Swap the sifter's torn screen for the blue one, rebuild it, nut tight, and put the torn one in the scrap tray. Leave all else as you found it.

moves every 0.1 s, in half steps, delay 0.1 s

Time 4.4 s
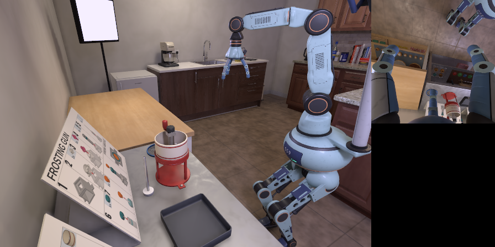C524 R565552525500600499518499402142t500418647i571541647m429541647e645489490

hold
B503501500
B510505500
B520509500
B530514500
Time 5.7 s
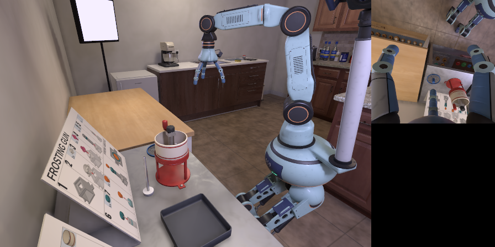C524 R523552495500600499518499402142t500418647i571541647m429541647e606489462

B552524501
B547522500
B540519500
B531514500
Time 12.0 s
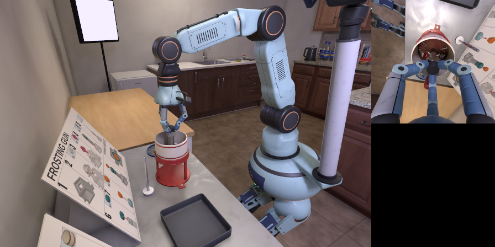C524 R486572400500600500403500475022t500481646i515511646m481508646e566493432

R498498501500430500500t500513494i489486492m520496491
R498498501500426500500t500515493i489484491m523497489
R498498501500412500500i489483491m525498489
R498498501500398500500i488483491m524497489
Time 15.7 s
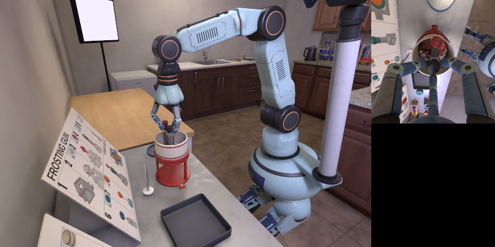C524 R486571400500600500600500495037t500474647i523513647m477513647e566493432

R500500500500612500500
R500500500500612500500
R500500500500612500500
R500500500501612502500
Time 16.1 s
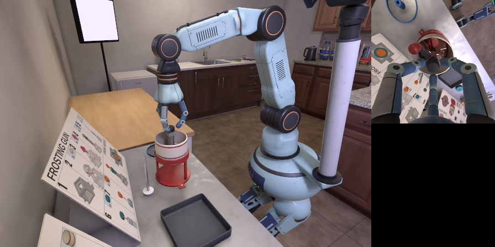C524 R486571400501600500563500422037t500474647i523513647m477513647e566493432

R500500500501612502500
R500500500498614501500
R500500500498614501500
R500500500500612500500
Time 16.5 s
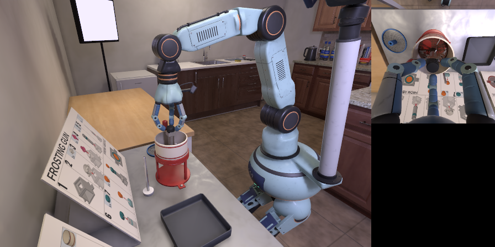C524 R486571400500600500484500401037t500474647i523513647m477513647e566493432

R500500500500610500500
R500500500501612502500
R500500500501612502500
R500500500500612500500
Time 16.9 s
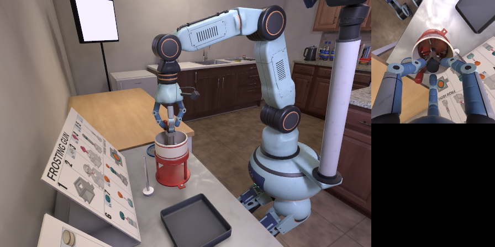C524 R486571400500600500416500446037t500474647i523513647m477513647e566493432

R500500500498612501500
R500500500499614503500
R500500500501614502500
R500500500500612500500
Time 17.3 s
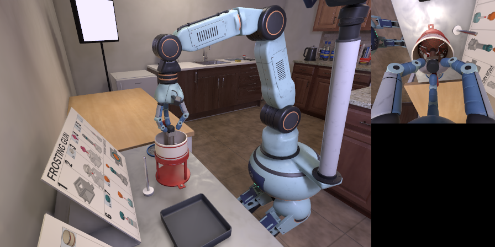C524 R486571400499600500404500527037t500474647i523513647m477513647e567493432

R500500500500612500500
R500500500499612503500
R500500500499612503500
R500500500500612500500
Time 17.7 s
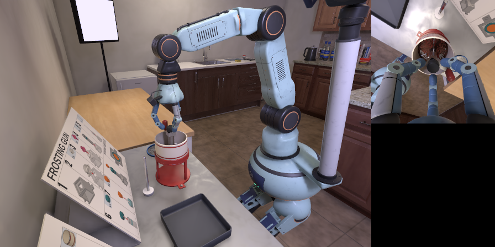C524 R486571400500600500455500589037t500474647i523513647m477513647e566493432

R500500500500612500500
R500500500501612502500
R500502500501612502500
R500506500500612500500
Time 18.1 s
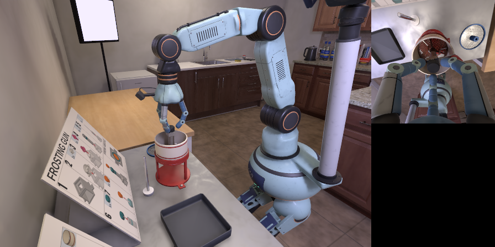C524 R486571400500600500537500593037t500474647i523513647m477513647e566493432

R500508500500586500500
R500506500500542500500
hold
hold
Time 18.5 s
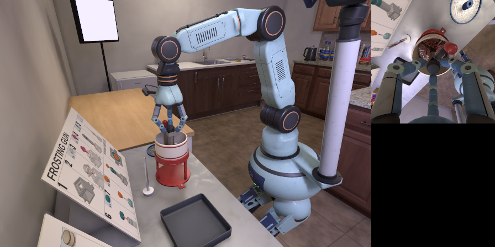C524 R486572400501600500583499555037t500474647i523513647m477513647e566493432

R500500500500500500500t500505500i495498500m504497500
hold
Rt500505500i495498500m504497500
Rt500505500i495497500m505498500
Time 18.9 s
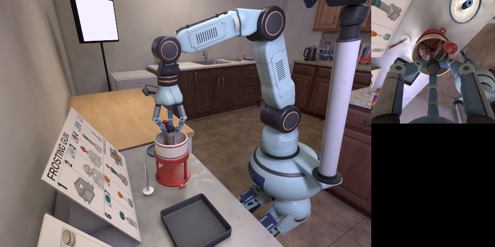C524 R486572400501600500584499555029t500478647i520511647m480511647e566493432

Rt500505500i495497500m504498500
Rt500501500i499500499m505498500
Rt500503498i494497497m504497498
Rt500508496i488493494m510494495
R500500500500492500500t500510495i486492493m511493493
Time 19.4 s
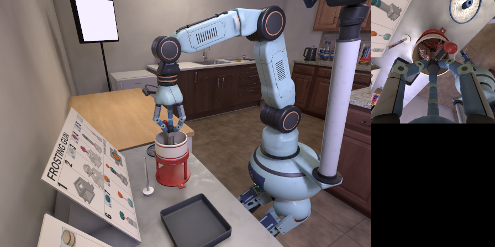C524 R486572400501600500583499555025t500480647i518511647m483510647e566493432

R500498500500454500500t500509496m511494494
R500498500500412500500
R500496500500392500500t500509496m512495494
R500496500500390500500t500511496i487490493m514494493
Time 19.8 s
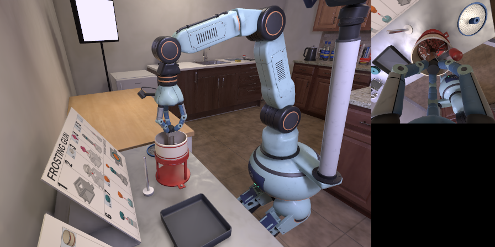C524 R486572401500600500552499585023t500481646i516511646m483509646e566493432

R500498500499388498500t500512495i485489492m516493492
R500498500499388498500i485489491m517492491
R500498500499388498500t500512494
R500496500500388500500
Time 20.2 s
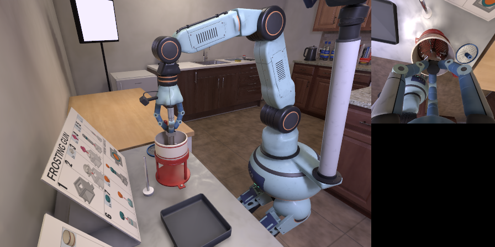C524 R486572401500600500472500596022t500482646i516510646m483509646e566493432

R500498500500388500500
R500498500499388498500
R500496500499388498500
R500498500500388500500
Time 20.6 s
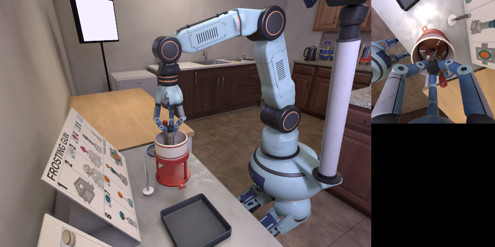C524 R486572401500600500410500543022t500481646i516510646m483509646e566493432

R500498500500388500500i486488492m518493491
R499498498501388497500
R499498498501388497500
R500498500500388500500
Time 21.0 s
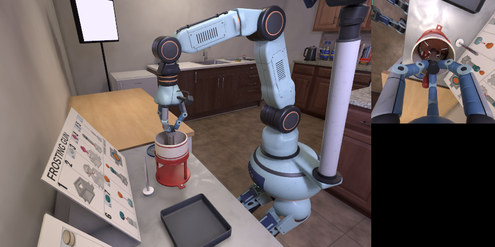C524 R486572401500600500408500462022t500481646i516510646m483509646e566493432

R502498499500390500500
R502498499499390498500
R499498498501388497500
R502498499502388499500
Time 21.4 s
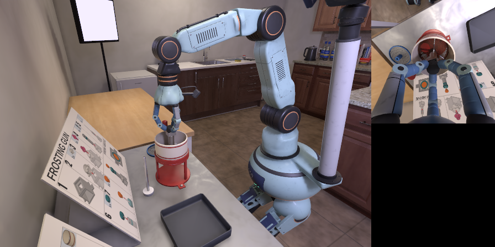C524 R486572401500600500466500406022t500481646i516509646m483509646e566493432

R502498499500386500500
R502498499499388498500
R500498500499388498500
R500498500500388500500
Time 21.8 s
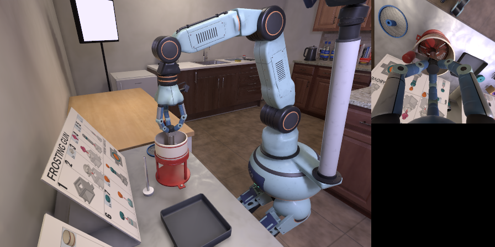C524 R486572401501600500547500412022t500481646i517509647m484509646e566493432

R502498499500388500500
R502498499502388499500
R500498500502386499500
R500498500500396500500
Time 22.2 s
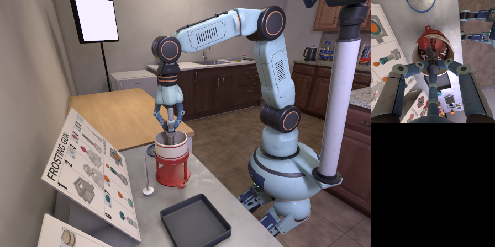C524 R486572400500600501597500476022t500481646i517509647m484509646e566493432

R500498500500434500500
hold
hold
hold
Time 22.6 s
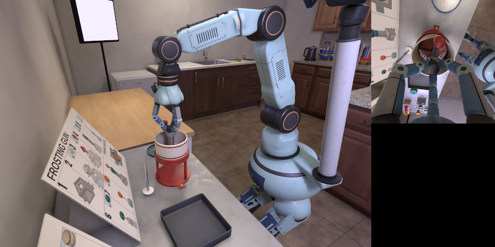C524 R486572401500600501599500515022t500481646i517509647m484509646e566493432

Rt500506497i492494496m508496496
Rt500501500i499500500m501500500
Rt500498500i502501500m498501500
Rt500496500i503502500m497502500
Rt500494499i506503499m495503499
Rt500494500m495503500
Rt500497500i503502499
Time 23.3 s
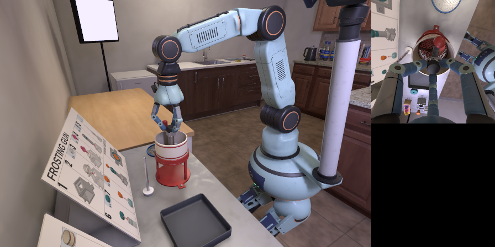C524 R486572400500600501599500515030t500477646i520512647m481511646e566493432

Ri501501500
R500498500500524500500
R501494502498568501500
R501494502498600501500
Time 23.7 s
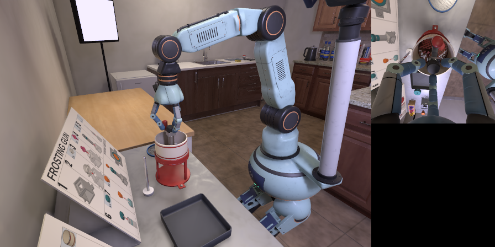C524 R486572400500600501600500508037t500474646i523513646m477513646e566493432

R500496500500610500500
R500498500500612500500
R500500500500610500500
R500500500501612502500
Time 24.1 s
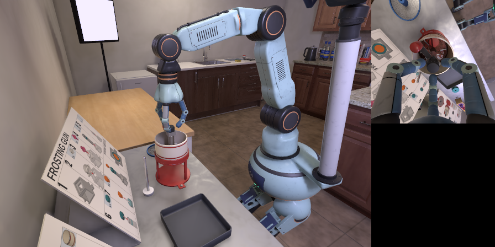C524 R486571401500600500576500435037t500474646i523514646m477513646e566493432

R500500500501612502500
R500500500500612500500
R500500500498612501500
R498502501498612501500
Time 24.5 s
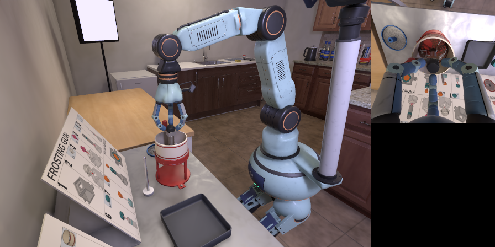C524 R486571401500600500492500400037t500474646i523514646m477513646e566493432

R500500500500612500500
R500500500500610500500
R500500500501612502500
R500500500501612502500
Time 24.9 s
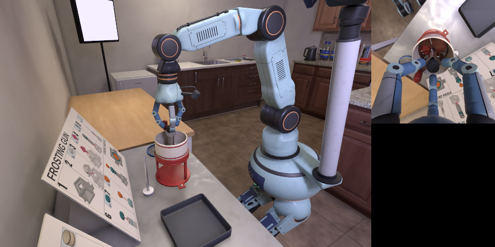C524 R486571401500600500421500439037t500474646i523514646m477513646e566493432

R500500500500610500500
R500500500498612501500
R500500500499612503500
R500500500501612502500
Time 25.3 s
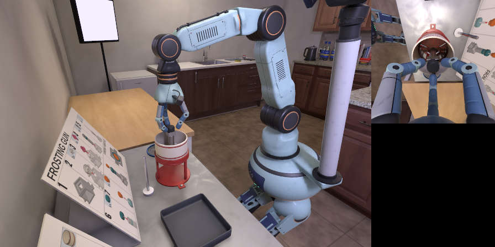C524 R486571401500600500402500518037t500474646i523514646m477513646e566493432

R500500500500612500500
R500500500500610500500
R500500500501612502500
R500500500499612503500
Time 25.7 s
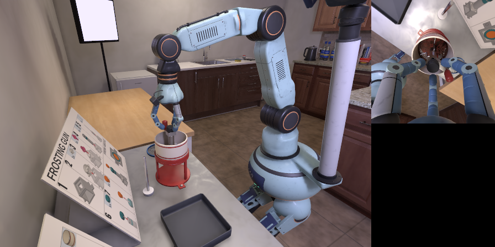C524 R486571401500600500447500585037t500474646i523514646m477513646e566493432

R500500500499610503500
R500500500500612500500
R500500500500612500500
R500502500500612500500
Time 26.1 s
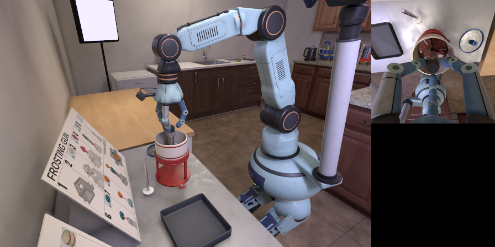C524 R486571401500600500527500596037t500474646i523514646m477513646e566493432

R500506500501612502500
R500508500501586502500
R500504500500542500500
hold
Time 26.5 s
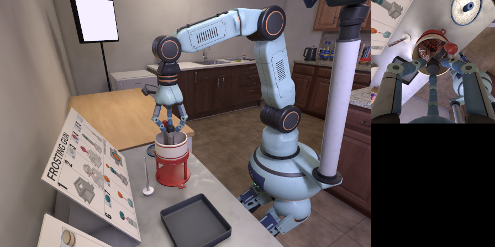C524 R486572401500600500583500556037t500474646i523514646m477513646e566493432

R500500500
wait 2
Rt500504500i496498500m504498500
hold
Rt500504500i496498500m504498500
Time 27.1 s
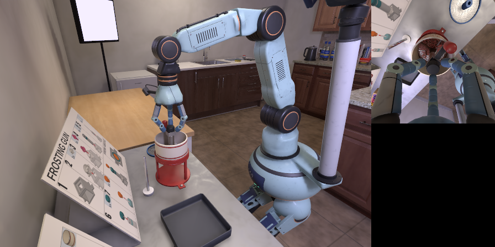C524 R486572401500600500583500555036t500474646i523513646m477513647e566493432

Rt500504500i496497500m504498500
Rt500504500i496497500m504498500
Rt500504500i496497500m504498500
Rt500501500i499500500m501499500
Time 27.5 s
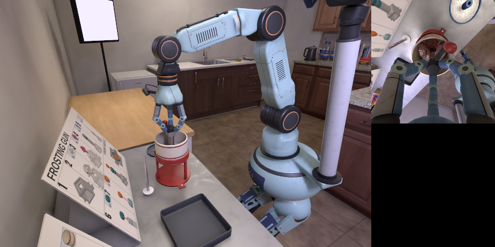C524 R486572401500600500583500555027t500479646i519511647m481511647e566493432

Rt500505498i493496497m507496497
Rt500510495i487493493m513492493
Rt500513493i483490490m517490490
R500500500500492500500t500512494i484491491
R500498500500454500500
R500498500500414500500
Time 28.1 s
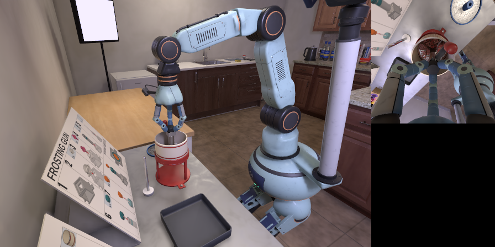C524 R486572401500600500580500561022t500481646i516510646m483509646e566493432

R500498500500392500500i486491492
R500498500500388500500
R500498500499388498500
R500498500499388498500
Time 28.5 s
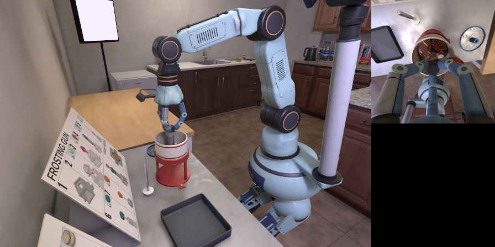C524 R486572401500600500523500597022t500481646i516510646m483509646e566493432

R500498500499388498500
R500498500500390500500
R500498500500390500500
R502498499499388498500i487490492m517493491
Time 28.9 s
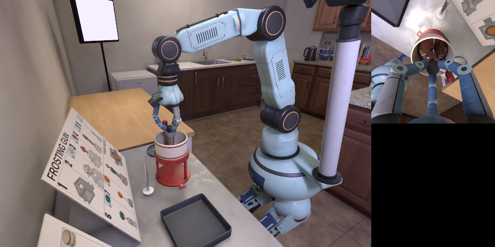C524 R486572401500600500443500582022t500481646i516510646m483509646e566493432

R500498500499388498500
R500498500500388500500
R500498500500390500500
R500498500501388497500
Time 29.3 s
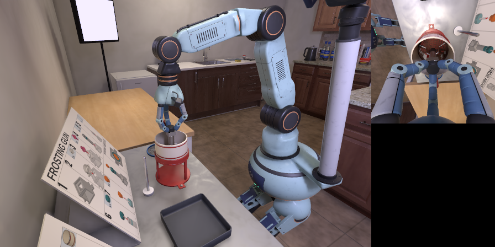C524 R486572401500600500400500503022t500481646i516509646m483509646e566493432

R500498500501388497500
R500498500500386500500
R501498502500388500500
R501498502500388500500
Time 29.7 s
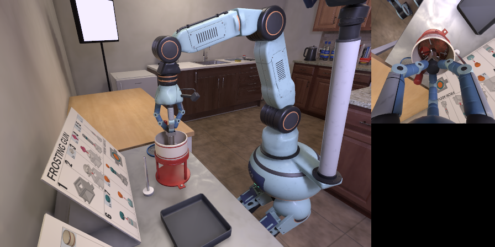C524 R486572401500600500424500435022t500481646i516509646m483509646e566493432

R500498500501390497500
R500498500501388497500
R500498500500388500500
R500498500500388500500
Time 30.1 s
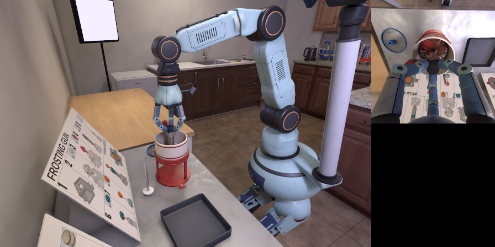C524 R486572401500600500507500400022t500481646i517509646m484509646e566493432

R500498500500388500500
R500498500500388500500
R500498500502386499500
R500498500502388499500
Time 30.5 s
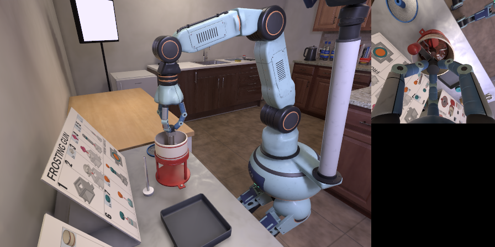C524 R486572401500600500579500438022t500481646i517509646m484509646e566493432

R500498500499388498500
R500498500499396498500
R500498500500434500500
hold
